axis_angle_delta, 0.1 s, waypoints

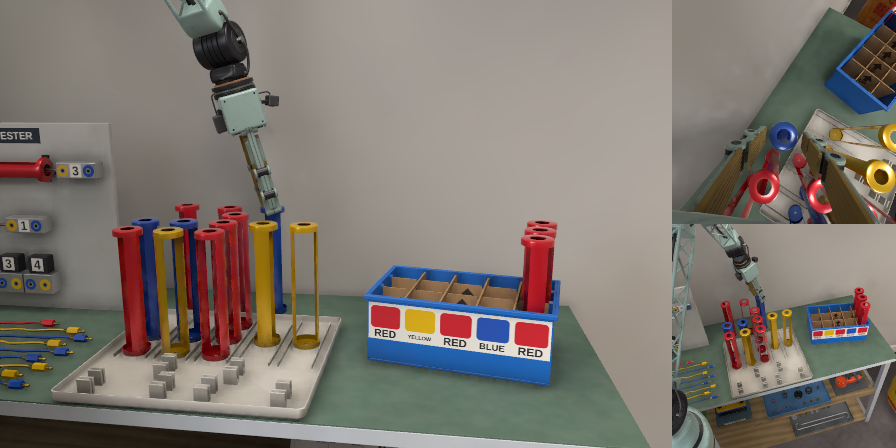R 814 363 1061, 26 -5 -96, -17 -99 0, 69. Base. Camera 374 -948 1311, 41 89 -22, 91 -42 -1

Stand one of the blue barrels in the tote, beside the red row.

position: 0.0 0.1 -0.9; rotation: 0.52 -0.85 -0.02 0.2
base: 0.0 0.0 0.0
